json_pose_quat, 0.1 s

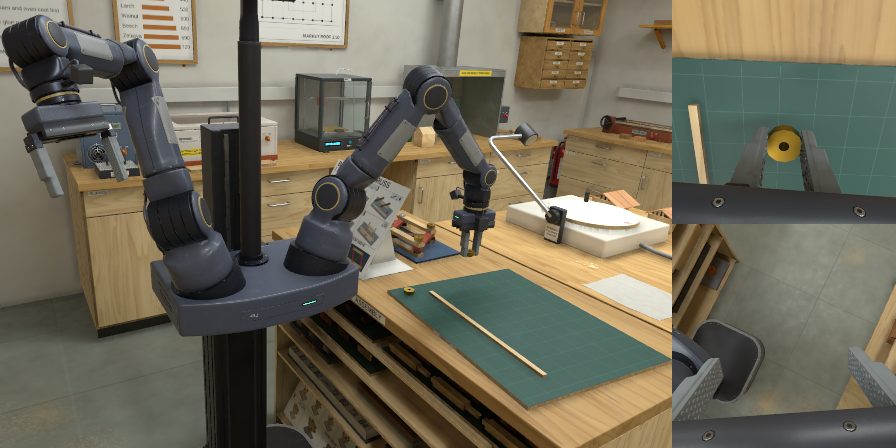R 255 -389 440, 35 20 -91, 50 -86 0, 110. L 167 577 118, 0 0 -100, 15 99 0, 27. Base. Camera 1160 -488 675, -80 50 -33, 51 86 4
{"right": {"position": [0.255, -0.389, 0.440], "rotation": [0.054, -0.944, -0.256, -0.201], "gripper": 0.110}, "left": {"position": [0.167, 0.577, 0.118], "rotation": [0.002, 0.074, 0.997, 0.000], "gripper": 0.027}, "base": [0.000, 0.000, 0.000]}

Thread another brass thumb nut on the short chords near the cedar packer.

{"left": {"position": [0.112, 0.605, 0.125], "rotation": [0.001, -0.082, 0.997, -0.001], "gripper": 0.017}}
